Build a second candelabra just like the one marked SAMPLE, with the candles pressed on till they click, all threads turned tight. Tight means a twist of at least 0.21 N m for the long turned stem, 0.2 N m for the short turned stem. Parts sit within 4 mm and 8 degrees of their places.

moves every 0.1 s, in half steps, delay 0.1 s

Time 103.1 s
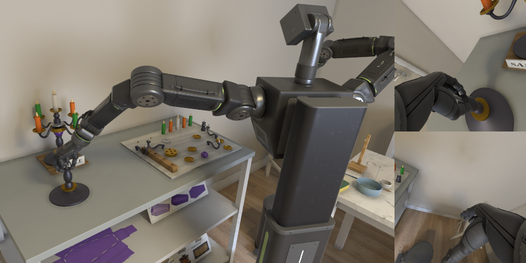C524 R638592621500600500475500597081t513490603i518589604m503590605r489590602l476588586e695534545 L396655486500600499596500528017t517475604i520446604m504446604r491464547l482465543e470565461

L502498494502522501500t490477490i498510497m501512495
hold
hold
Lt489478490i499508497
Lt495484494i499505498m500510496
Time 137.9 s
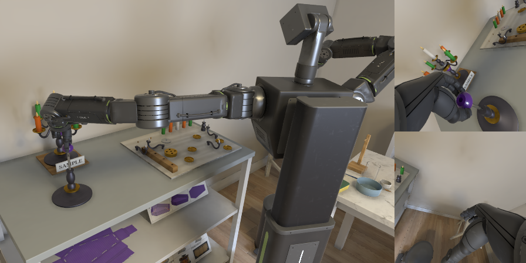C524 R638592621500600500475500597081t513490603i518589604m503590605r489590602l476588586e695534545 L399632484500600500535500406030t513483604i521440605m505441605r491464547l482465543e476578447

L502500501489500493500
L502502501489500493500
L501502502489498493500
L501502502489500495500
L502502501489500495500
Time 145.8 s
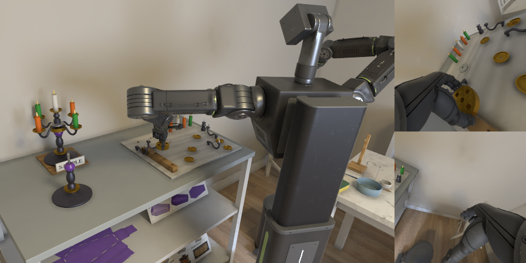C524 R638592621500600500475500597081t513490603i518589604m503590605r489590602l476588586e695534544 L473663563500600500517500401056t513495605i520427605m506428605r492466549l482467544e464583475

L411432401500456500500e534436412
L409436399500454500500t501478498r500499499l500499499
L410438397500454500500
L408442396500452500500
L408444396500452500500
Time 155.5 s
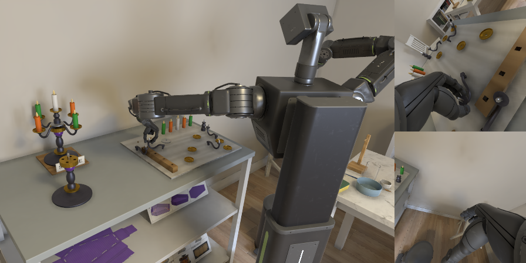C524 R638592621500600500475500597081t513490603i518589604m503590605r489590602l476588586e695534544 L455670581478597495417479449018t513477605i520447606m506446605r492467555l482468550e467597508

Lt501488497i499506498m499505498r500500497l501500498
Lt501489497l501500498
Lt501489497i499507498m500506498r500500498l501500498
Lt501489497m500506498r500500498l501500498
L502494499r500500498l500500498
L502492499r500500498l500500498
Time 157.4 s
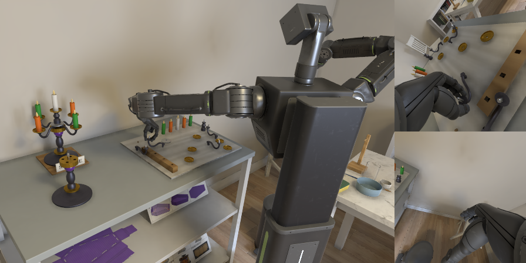C524 R638592621500600500475500597081t513490603i518589604m503590605r489590602l476588586e695534544 L455667581478597495417479449016t513475604i520448605m505447605r491465547l482465543e466596507

L494408445501474496500
L485402417501468496500
L475408394503462495500
L468418380504458493500
L463432368504456493500
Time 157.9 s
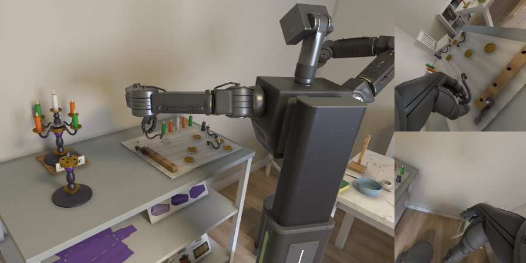C524 R638592621500600500475500597081t513490603i518589604m503590605r489590602l476588586e695534544 L453651571481598493426481436015t513475604i520449605m505447605r491465547l482465543e463588492

L459442362504454493500i499503499r500499500
L455450359504452493500t500489497m500507497e530454365
L453456359504450493500
L453462359504448493500
L451468358503448495500
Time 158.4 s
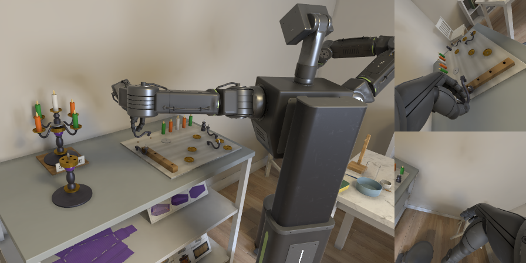C524 R638592621500600500475500597081t513490603i518589604m503590605r489590602l476588586e695534544 L446640548486599492446485417013t514474604i519451604m505446605r492464547l482465543e467578465

L452472356505448495500
L449474358505448495500t499490497m500508496
L447476357507448496500t498494498i500498501m500507497
L446478357507448498500
L444482356507450498500
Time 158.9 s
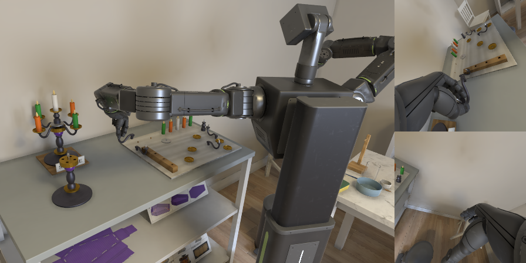C524 R638592621500600500475500597081t513490603i518589604m503590605r489590602l476588586e695534544 L435634518494600492481491402013t513474604i519451605m505446605r492464547l482465543e478572445

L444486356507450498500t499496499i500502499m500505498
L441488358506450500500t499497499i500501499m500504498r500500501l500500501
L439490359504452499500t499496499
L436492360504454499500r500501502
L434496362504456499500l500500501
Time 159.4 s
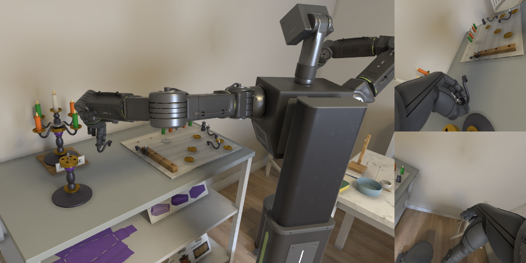C524 R638592621500600500475500597081t513490603i518589604m503590605r489590602l476588586e695534545 L423631490497600496514496401015t512475604i519451604m506446605r492464548l482465544e488571434

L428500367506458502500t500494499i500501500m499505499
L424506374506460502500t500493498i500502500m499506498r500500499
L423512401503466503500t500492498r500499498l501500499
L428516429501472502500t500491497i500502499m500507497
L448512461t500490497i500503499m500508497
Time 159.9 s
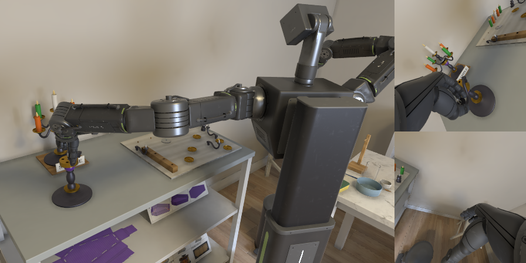C524 R638592621500600500475500597081t513490603i518589604m503590605r489590602l476588586e695534545 L410631467499600499539500408014t512475604i519451604m505446605r492465549l482465545e488576432

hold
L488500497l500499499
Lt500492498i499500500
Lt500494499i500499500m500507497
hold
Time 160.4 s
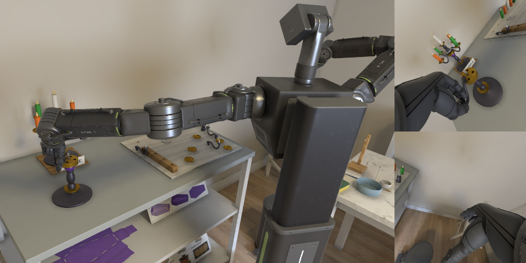C524 R638592621500600500475500597081t513490603i518589604m503590605r489590602l476588586e695534544 L402634460498600499548500412012t513474604i520453604m505446605r492464547l482465543e484579436

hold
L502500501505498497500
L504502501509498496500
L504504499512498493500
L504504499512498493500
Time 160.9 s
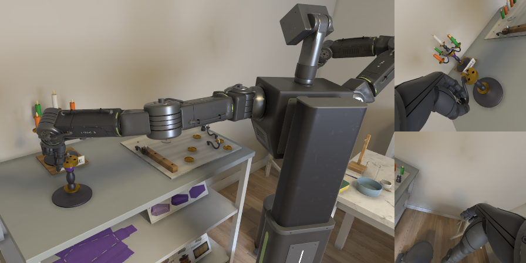C524 R638592621500600500475500597081t513490603i518589604m503590605r489590602l476588586e695534545 L402634461499600501548501412013t513475604i520452604m505446605r492464547l482464543e484579436

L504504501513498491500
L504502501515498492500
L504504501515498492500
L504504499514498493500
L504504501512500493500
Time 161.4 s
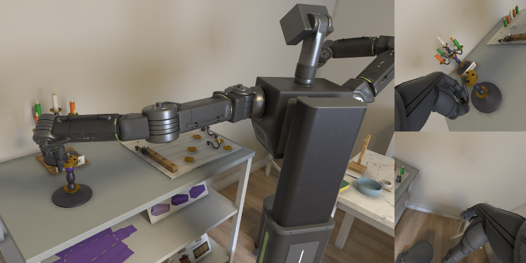C524 R638592621500600500475500597081t513490603i518589604m503590605r489590602l476588586e695534544 L402635461504599510550507413013t513475604i520452604m505446605r492464547l482464543e483583438

L504504501512500493500t500494498m500505498l500501501
L504510501510500494500t499496499i500499501m500504499r500500501
L504518499t500495498m500505498
L502524499t499496499l500500501
L502526499m500505498r500501501
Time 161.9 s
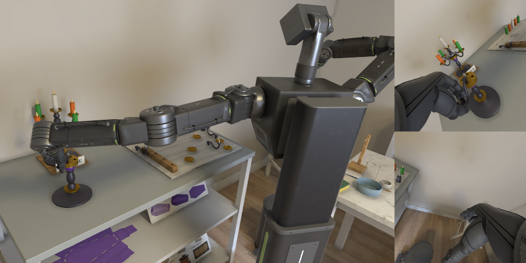C524 R638592621500600500475500597081t513490603i518589604m503590605r489590602l476588586e695534544 L403637462509598518550511414014t513475604i520451605m505446605r492464548l482465544e481586440

hold
L502510501l501501501
hold
hold
hold
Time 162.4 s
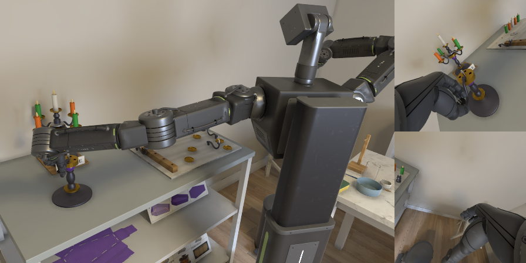C524 R638592621500600500475500597081t513490603i518589604m503590605r489590602l476588586e695534544 L403640461509598518550511414015t513476604i520451605m506446605r492465549l482466545e480588441

Lt500497500m500503499
L502500499t500499500m500501500
Lt500501500i500499500m500499500
L502496499i500498500m500499500
L502486501t500502500i500497500m500498500
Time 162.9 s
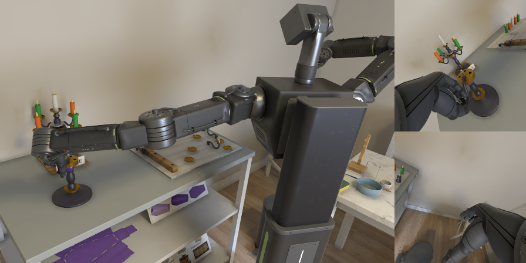C524 R638592621500600500475500597081t513490603i518589604m503590605r489590602l476588586e695534545 L403641461509598518550511414016t513476605i520451605m506445605r492465549l482466545e480588441

L505476503t500499500i500500501m500501500
L519470515500506500500t500503500i500496500m500497500r500500501
L537468533500512500500t500507500i500489500m500493500r500500502l500501502
L565474559500522500500r500500503l500501503e537468456
L588482582502532501500r500500503
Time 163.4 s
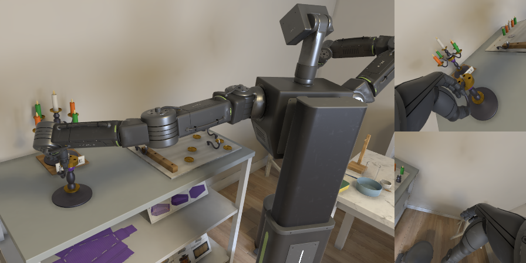C524 R638592621500600500475500597081t513490603i518589604m503590605r489590602l476588586e695534545 L406636464509598517548511413028t513481605i520442605m506440605r492465551l482467546e482586438

L604490599502538501500r500500503l500500503
L612498607502544501500
L615504610502546501500r500500502
L615508610502548499500
L615510610502550499500
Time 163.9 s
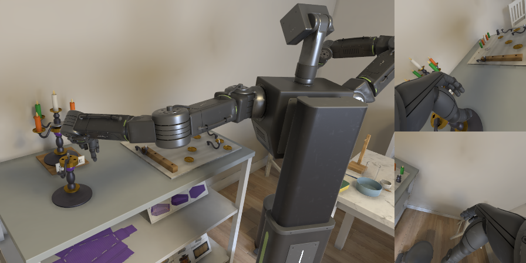C524 R638592621500600500475500597081t513490603i518589604m503590605r489590602l476588586e695534545 L425635483512598514523511403034t512484605i520438605m506437605r492465554l482467550e490582430

L615512610502552499500r500501501e496498501
L616514608502554499500e487498511
L614514607504554499500e476498518
L614516607504554499500e467502528
L612516607504556499500
